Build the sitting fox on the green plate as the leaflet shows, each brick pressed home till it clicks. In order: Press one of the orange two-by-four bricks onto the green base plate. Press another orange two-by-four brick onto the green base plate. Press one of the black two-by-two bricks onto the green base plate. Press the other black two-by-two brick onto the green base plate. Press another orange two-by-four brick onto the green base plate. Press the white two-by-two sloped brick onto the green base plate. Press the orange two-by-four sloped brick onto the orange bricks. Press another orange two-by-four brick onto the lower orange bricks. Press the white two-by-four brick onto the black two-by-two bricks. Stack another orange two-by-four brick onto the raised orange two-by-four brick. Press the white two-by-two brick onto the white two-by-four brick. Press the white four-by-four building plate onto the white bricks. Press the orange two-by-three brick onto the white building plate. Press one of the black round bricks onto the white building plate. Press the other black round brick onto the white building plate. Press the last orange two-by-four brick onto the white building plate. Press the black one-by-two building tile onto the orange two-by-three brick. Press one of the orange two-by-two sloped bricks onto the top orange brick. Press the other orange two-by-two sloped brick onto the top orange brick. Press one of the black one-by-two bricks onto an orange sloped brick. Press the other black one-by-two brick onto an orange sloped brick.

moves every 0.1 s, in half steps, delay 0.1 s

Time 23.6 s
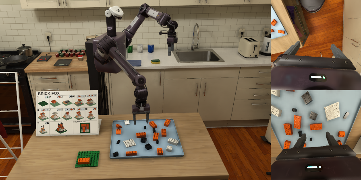C526 R506720580500600501401500487070e455595602 L567646713500600500531500595110e518573774

R498504502 L498506504
R498518502e508520500 L498518502e504520494
R498534502e508538500 L498534502e504536494
R498544502e510548500 L498546504e506546496
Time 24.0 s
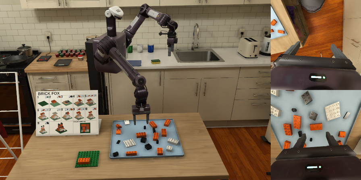C526 R506723580500600501401500487070e455600601 L567649713500600500531500595110e519577774

R500542502e508546500 L498546504e504544496
R498540502e506544500 L498542504e502544494
R498534502e504542502 L498534504e500542492
R498522504e500532502 L496522502e496534488
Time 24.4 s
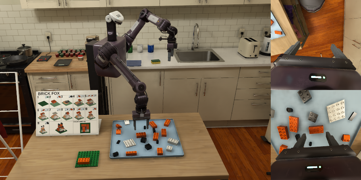C526 R506732580500600501401500487070e456607601 L567658713500600500531500595110e519584775

hold
hold
L498500504
hold
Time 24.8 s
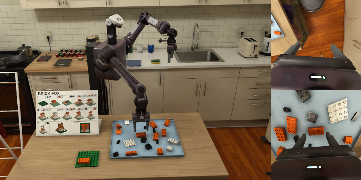C526 R506735580500600501401500487070e455610602 L567661713500600500531500595110e518588774

hold
R498504498498500500500
R500508496
hold
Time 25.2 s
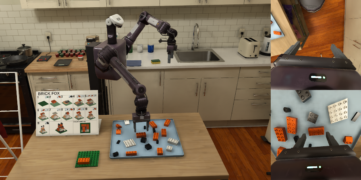C526 R506736580500600500401500487070e456611601 L567661713500600500531500595110e518588774

hold
hold
hold
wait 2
R496506502
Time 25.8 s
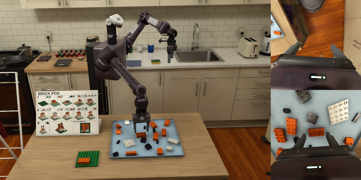C526 R506736580500600500401500487070e456611601 L567661713500600500531500595110e518588774

R494514504500498502500
R496518504
R498516504
hold
